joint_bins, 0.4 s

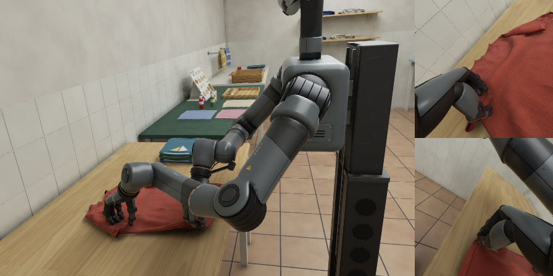R joints 42 11 -73 103 37 -61 10, 362 220 45, 0 1 -100, 16 99 1, 0, tips 14 38 124, 24 49 125, 6 52 125, -13 48 121. L joints 26 45 -40 96 36 -53 25, 629 202 24, 2 0 -100, -94 34 -2, 34, tips 17 -21 123, 26 -72 124, 6 -72 125, -15 -72 121. Torso joints 668. Base. Camera 132 970 586, 23 -92 -33, -97 -22 -7

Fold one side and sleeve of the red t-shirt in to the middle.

128 128 128 128 128 128 128 0 128 128 128 128 128 128 128 128 128 128 128 128 128 128 128 127 128 129 128 71 128 124 128 128 132 127 128 132 128 128 132 128 128 128 128 128
